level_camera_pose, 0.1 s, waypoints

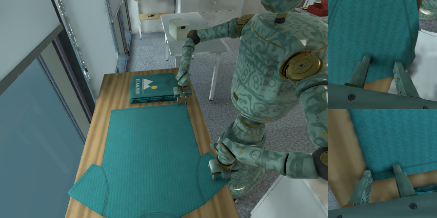R 88 800 923, 0 100 -1, -99 0 -11, 39. L 219 801 404, 1 100 -1, 99 0 11, 42. Base. Camera 1617, -3 68 74, 100 4 0
R522700481500600499401500489039 L555700351501600499599500511042 B500500500

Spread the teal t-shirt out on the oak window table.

R522700481500600500401500488039 L555700351501600500599499512042
